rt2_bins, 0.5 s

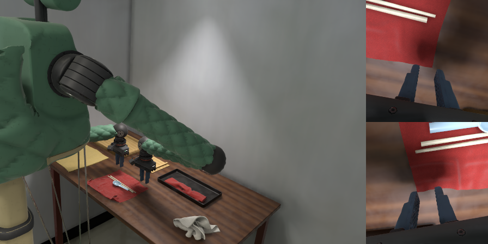R 560 -8 53, 0 0 -100, -10 100 0, 27. L 566 218 52, 1 0 -100, -1 100 0, 26. Base. Camera -443 -1088 957, 71 60 -35, 67 -74 9

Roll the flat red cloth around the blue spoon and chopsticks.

0 131 127 115 128 128 113 193 129 125 116 127 130 128 194 128 128 128
